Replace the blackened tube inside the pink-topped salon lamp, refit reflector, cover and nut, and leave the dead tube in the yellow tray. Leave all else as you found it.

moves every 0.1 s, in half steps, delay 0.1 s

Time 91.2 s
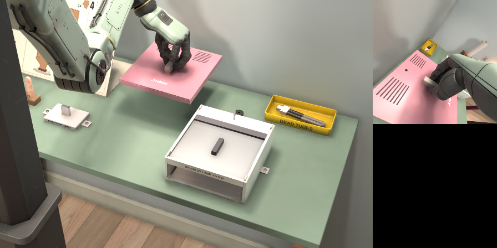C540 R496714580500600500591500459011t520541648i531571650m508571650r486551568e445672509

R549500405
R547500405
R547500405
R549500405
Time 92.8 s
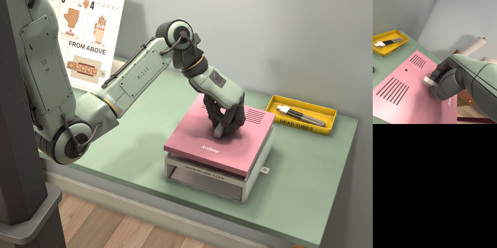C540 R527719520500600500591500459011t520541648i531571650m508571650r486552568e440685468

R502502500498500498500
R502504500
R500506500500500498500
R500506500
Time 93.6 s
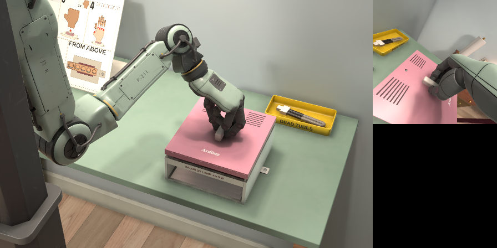C540 R528722520501600499591499459011t520541648i531571650m508571650r486552568e440685467

R500512500
R500510500
hold
R500500500
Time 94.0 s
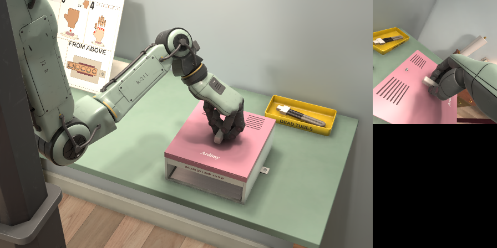C540 R527724520501600499591499459011t520541648i531571650m508571650r486552568e439685467

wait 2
R500502500t501513496i499493498m500493497
Rt499500500i500499500m500499500
Rt500499500i500501500m500501500
hold
Rt500500499i500501500m500501500
R498496500t500499500i500501500m500501500
R500472500500496500500t500496500i500505500m500505500r500500501
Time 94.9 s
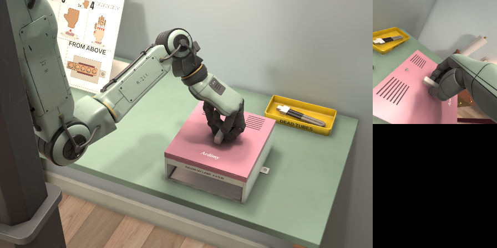C540 R528725520501600499591499459015t520538648i531573650m508573650r486552568e439685467

R501450504500492500500t500491500i500510499m500511499r500498505
R509456523500480500500t500489500i500512499m500512499r500499506
R515476544500470500500t500492500i500509500m500509500r500499506
R520490559500466500500r500499506
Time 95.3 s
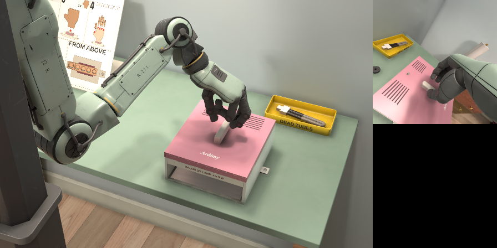C540 R529716523501600500595498470035t520529648i531583649m508584649r486550573e441684468

R523496567500466500500i500501501r500499506
R524500569500466500500r500499504
R524500571500464500500r500499502
R524498571502464500500
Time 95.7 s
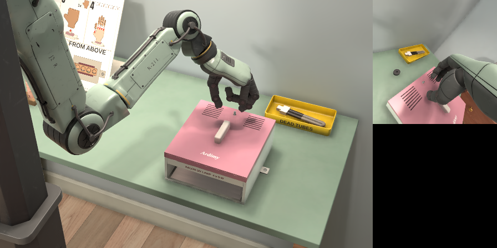C540 R534716538501600499600499497040t520527648i531586650m508586650r487549579e446683474

R524500569502466502500r500500501
R524500569502466502500
R524500569502464500500
R521504565502464500500
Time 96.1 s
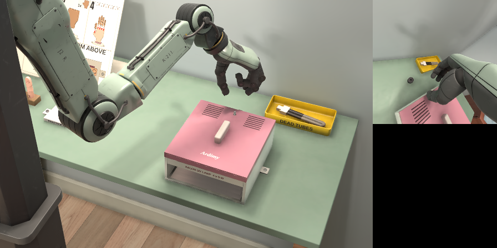C540 R539715554500600499597500524040t520527648i531586650m508586650r487549580e453681481

R520510559502466500500
R515522548502466500500
R513536536502466500500
R508550521502466500500
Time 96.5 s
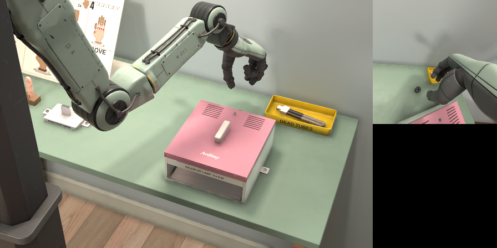C540 R543719566500600499587500549040t520527648i531586650m508586650r487549580e459678487

R504562509502466500500
R501570504502466500500
R500572498502468500500
R500564498500474500500
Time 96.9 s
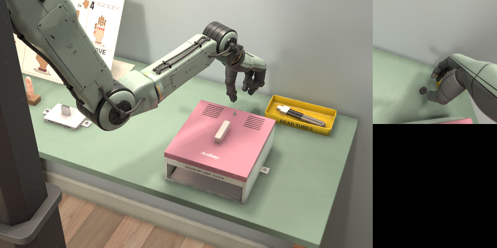C540 R543733569500600499571500570040t520527648i531586650m508586650r487549580e461678487

R502550498500484500500
R500528498502492500500
hold
hold
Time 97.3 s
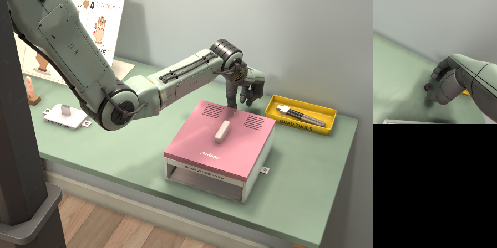C540 R543742568500600500563500578040t520527648i531586650m508586650r487549580e463677486

hold
R500510500t500501500i500498500m500498500
R500520500t500504500i500494500m500495500
R500524500
